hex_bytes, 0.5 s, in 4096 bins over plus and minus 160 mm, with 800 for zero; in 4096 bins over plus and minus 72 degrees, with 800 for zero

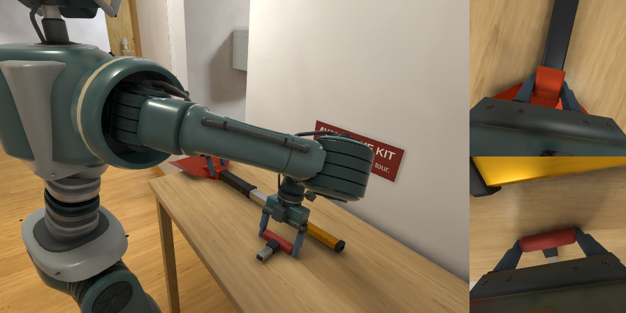R 133 527 566, -17 97 -19, 72 -1 -69, 99. L -52 514 941, 24 93 -27, -75 0 -66, 47. Base. Camera 542, 1 43 90, 100 -2 0

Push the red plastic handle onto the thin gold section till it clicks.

7C594855583B8028F22F7800800800800800800AA3800800800
